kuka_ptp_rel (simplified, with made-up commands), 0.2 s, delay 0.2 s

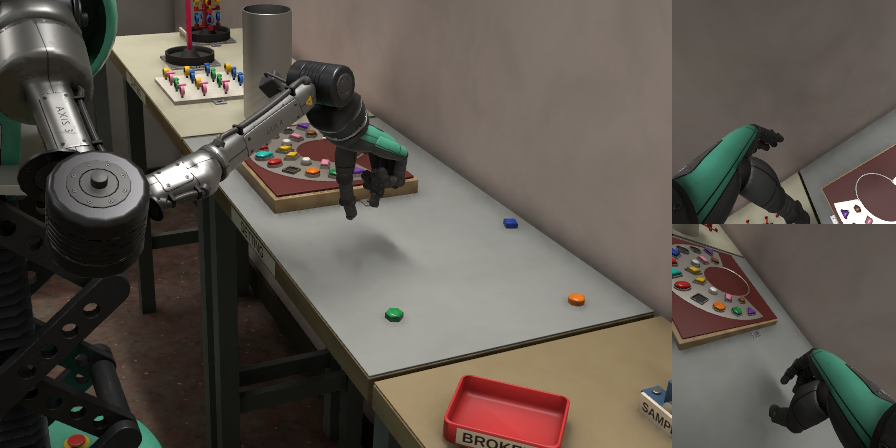R joints 4 63 3 126 62 -65 6, 453 -277 70, 2 1 -100, 90 43 2, 19, tips 15 23 125, 15 71 126, 7 43 74, -10 40 66, -22 39 59. L joints 103 29 -56 86 60 -103 45, 587 119 371, 0 0 -100, -100 0 0, 96, tips 15 12 123, 21 -106 124, 4 -106 125, -13 -107 122, -28 -104 102. Torso joints 218. Base. Camera -35 -1288 563, 37 83 -42, 92 -39 3

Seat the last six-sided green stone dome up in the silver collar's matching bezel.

R: PTP_REL {A1 -6.79, A2 -4.34, A3 9.05, A4 -2.33, A5 0.95, A6 -0.38, A7 -5.21}
R: GRIP(19.1)
L: PTP_REL {A1 0.02, A2 -0.04, A3 -0.01, A4 -0.05, A5 -0.01, A6 0.00, A7 -0.01}
